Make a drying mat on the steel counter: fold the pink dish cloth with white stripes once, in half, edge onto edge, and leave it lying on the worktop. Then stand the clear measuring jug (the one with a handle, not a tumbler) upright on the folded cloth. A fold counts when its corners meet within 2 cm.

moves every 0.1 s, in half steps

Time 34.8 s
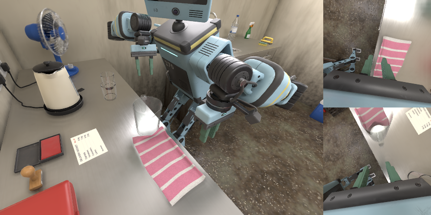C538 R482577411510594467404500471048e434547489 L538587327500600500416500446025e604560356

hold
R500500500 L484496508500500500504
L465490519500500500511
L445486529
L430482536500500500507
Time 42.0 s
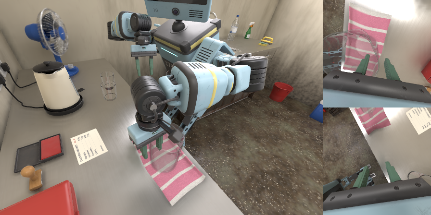C538 R482577411510594467404500471048e434547489 L495599321505600503420506440042e563542351

hold
hold
L500496500
L498480501
L497458499
L500434496
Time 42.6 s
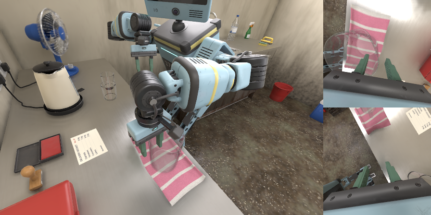C538 R482577411510594467404500471048e434547489 L495594321504600503420505440046e563541351

L507422491501500502503
L530434476507502506500
L557458458510504509506
L575482444512504510500
L577500444513504512503
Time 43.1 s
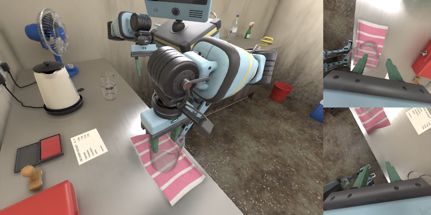C538 R482577411510594467404500471048e434547489 L506580312498600509418504442053e568538352

L575520449514504514500
L569538455513504512500
L550566473510504509500
L527588492507502508500
L514598503507502506500
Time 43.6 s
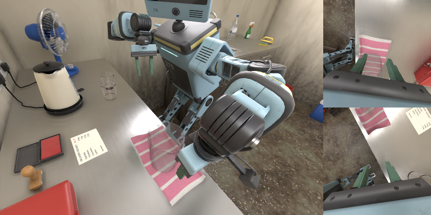C538 R482577411510594467404500471048e434547489 L521594303488597520416501445056e578548350

L509600507507502506500
L501592508e515542494
L497580510e509534497
L496560508e504518499
L498540505
